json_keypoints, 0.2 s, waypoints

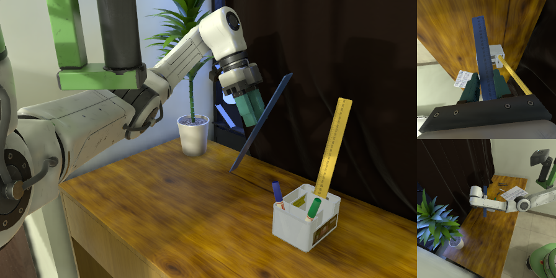R 646 565 263, 35 -29 -89, 63 77 -1, 33. Camera 556 -260 579, -2 91 -41, 100 2 -2
{"arm": {"points": [604.3, 599.8, 369.8, 629.3, 544.5, 262.9, 662.8, 585.3, 262.6]}}

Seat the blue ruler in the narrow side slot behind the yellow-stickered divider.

{"arm": {"points": [622.5, 593.3, 373.0, 663.1, 530.3, 276.4, 692.6, 566.9, 276.3]}}
